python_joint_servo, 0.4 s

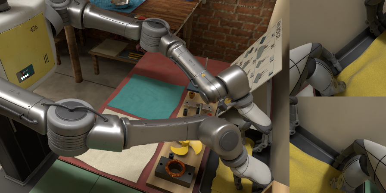R joints 82 22 -80 46 65 -49 49, 902 -77 25, 2 5 -100, 100 5 2, 25, tips 15 30 134, 25 71 135, 6 71 135, -11 72 131. L joints 79 26 -75 51 64 -49 42, 893 91 23, 1 -6 -100, -99 15 -2, 26, tips 15 -30 134, 25 -71 135, 6 -72 135, -11 -72 132. Torso joints 562. Base. Camera 786 -561 677, -30 72 -63, 92 39 1
right.servo_j([1.427, 0.381, -1.401, 0.798, 1.128, -0.850, 0.862])
right.gripper.move(0.025)
right.move_thumb(0.015, 0.030, 0.134)
right.move_index(0.025, 0.071, 0.135)
right.move_middle(0.006, 0.071, 0.135)
right.move_ring(-0.011, 0.072, 0.131)
left.servo_j([1.378, 0.449, -1.312, 0.896, 1.112, -0.856, 0.739])
left.gripper.move(0.026)
left.move_thumb(0.015, -0.030, 0.134)
left.move_index(0.025, -0.071, 0.135)
left.move_middle(0.006, -0.072, 0.135)
left.move_ring(-0.011, -0.072, 0.132)
torso.move(0.562)
base.move(0.000, 0.000, 0.000)

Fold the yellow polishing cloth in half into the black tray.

right.servo_j([1.419, 0.359, -1.402, 0.758, 1.134, -0.835, 0.844])
right.move_thumb(0.016, 0.029, 0.134)
right.move_index(0.025, 0.071, 0.136)
left.servo_j([1.370, 0.433, -1.312, 0.868, 1.113, -0.841, 0.726])
left.move_index(0.025, -0.072, 0.135)
left.move_middle(0.006, -0.071, 0.134)
